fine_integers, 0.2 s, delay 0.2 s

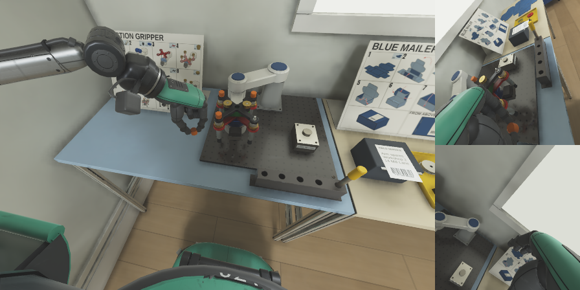R 478 -213 498, 0 -1 -100, 100 0 0, 96, tips 15 -12 123, 21 106 124, 4 106 125, -13 107 122, -28 104 102. L 401 134 180, 1 1 -100, -49 87 0, 6, tips 15 -30 124, 16 -57 125, 7 -45 63, -10 -42 56, -22 -41 51. Base. Head 11 45. Camera 140 16 479, 59 14 -80, 19 -98 -3
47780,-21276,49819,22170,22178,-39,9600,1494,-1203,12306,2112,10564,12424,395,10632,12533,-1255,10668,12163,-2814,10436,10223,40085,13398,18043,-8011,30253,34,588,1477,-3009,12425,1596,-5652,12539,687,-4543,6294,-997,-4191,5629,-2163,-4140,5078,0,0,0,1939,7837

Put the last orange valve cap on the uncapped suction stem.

47792,-21293,49773,22176,22184,-37,9600,1492,-1200,12307,2113,10562,12425,393,10631,12533,-1256,10666,12164,-2815,10434,10224,41411,4737,22239,-8015,30253,-48,0,1664,-4409,12024,1790,-4383,12054,683,-4453,6329,-1048,-4140,5697,-2126,-4141,5070,-1,-1,1,1938,7835
